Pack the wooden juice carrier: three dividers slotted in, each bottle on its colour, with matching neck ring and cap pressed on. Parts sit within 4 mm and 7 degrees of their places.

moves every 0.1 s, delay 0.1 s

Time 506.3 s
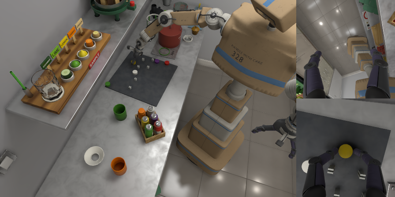C556 R467809549467594510529500596038t500473646i500528647e528701534 L617694327500600500428500569126t500575646i500426647e660630363

Rt500506500i500494500
Rt500504499i500493498
Rt500513495i500479493
Rt500521490i500467485
Rt500524489i500464483
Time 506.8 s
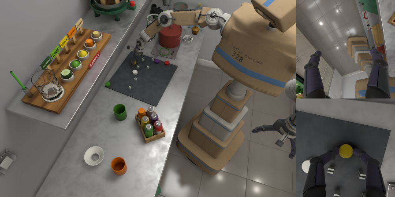C556 R467809549467594510529500596032t500477646i500525646e528701534 L617694327500600500428500569126t500575646i500426647e660630363

R502492500t500525489i500463483
R502486499t500524490
R502482497
R503480492500498500500
R505481479500494500500
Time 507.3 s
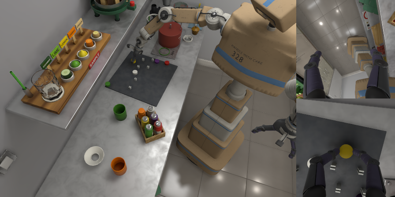C556 R467804548467594510528500596031t500477645i500525646e529696537 L617694327500600500428500569126t500575646i500426647e660630363

R507484465500489500500
R509486454500486500500
R511485449500485500500
R511485448500485500500
R510485448500485499500
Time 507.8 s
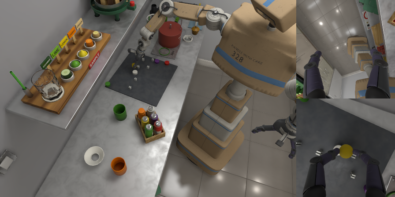C556 R471796526465594502506500600031t500477645i500525646e530689541 L617694327500600500428500569126t500575646i500426647e660630363

R510485447500484499500
R510486448500484500500
R510486448499485500500
R511485447499485500500
R511485449500485500500
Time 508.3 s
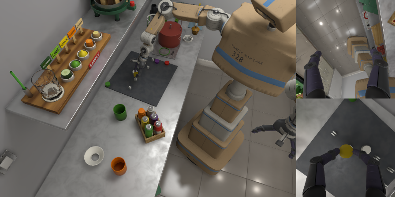C556 R477788494467594491474500597031t500477645i500525646e526687535 L617694327500600500428500569126t500575646i500426647e660630363

R510485448500484500500
R510485447500484499500
R510485449500485499500
R511486448500485500500e489495466
R510486448500485500500
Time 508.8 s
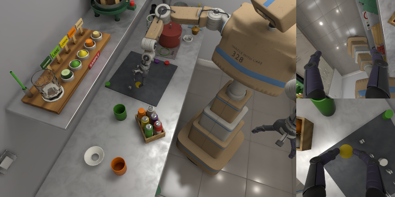C556 R481781465471594482447500585031t500477645i500525646e521686521 L617694327500600500428500569126t500575646i500426647e660630363

R510485447500484500500
R510485448499484500500
R510485449499485500500
R510484447500484500500
R511485447500484500500
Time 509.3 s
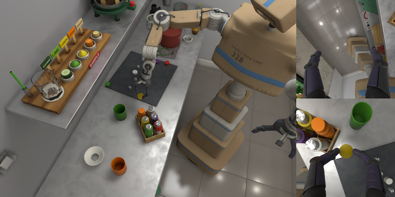C556 R485775439477594475426500568031t500477645i500525646e518684506 L617694327500600500428500569126t500575646i500426647e660630364

R510485449500485501500
R510485449500485501500
R510486451499486500500
R508489461499489500500
R506494474500492501500
